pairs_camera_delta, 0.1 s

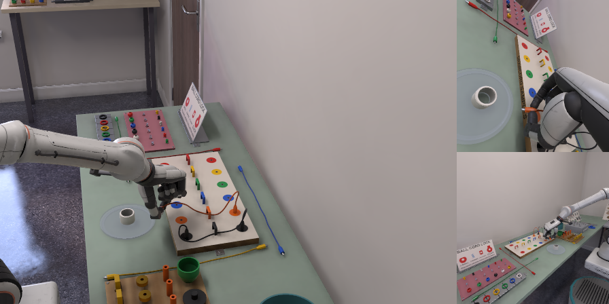R -182 169 1499, 14 86 49, 33 -50 80, 0, tips 24 52 154, 26 78 157, 9 64 89, -15 61 80, -31 59 73. Base. Camera 1002, 4 -85 -53

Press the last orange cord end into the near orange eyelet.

position x=+2 y=-3 z=+3 rotation rx=-0.7 ry=+3.5 rz=+0.0 thumb thumb_x=+2 thumb_y=+14 thumb_z=-6 index index_x=+3 index_y=-15 index_z=-8 middle middle_x=+0 middle_y=-1 middle_z=+0 ring ring_x=+0 ring_y=+0 ring_z=+0 little little_x=+1 little_y=+0 little_z=+1 | base forward=+0 left=+0 turn_left=+0.0
